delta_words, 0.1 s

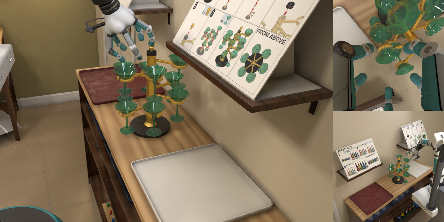R -90 337 1019, 42 87 27, 72 -50 47, 93, tips 0 -55 147, 52 -17 147, 32 44 147, -32 44 146, -52 -17 147. Base. Camera 1587, 2 49 87, 100 -4 0

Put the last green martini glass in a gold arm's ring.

done
